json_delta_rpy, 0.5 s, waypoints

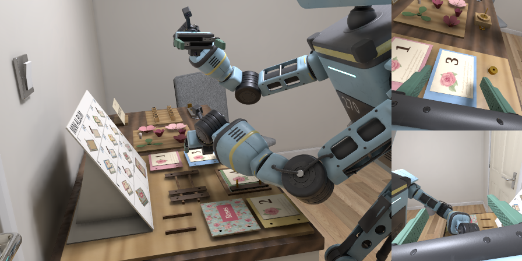R 519 -135 383, -17 98 -9, 98 18 9, 110. L 536 -179 58, 9 -82 -57, -100 -10 -1, 92. Base. Camera 604 1015 482, -4 -96 -29, -100 6 -7

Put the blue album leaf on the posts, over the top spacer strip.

{"right": {"position": {"x": 0.2, "y": 0.2, "z": -0.4}, "rotation": {"roll": 0.0, "pitch": 0.2, "yaw": -0.1}}, "left": {"position": {"x": 0.1, "y": 2.0, "z": -24.0}, "rotation": {"roll": -0.8, "pitch": 0.2, "yaw": 0.2}}, "base": {"forward": 0.2, "left": 0.3, "turn_left": 0.0}}
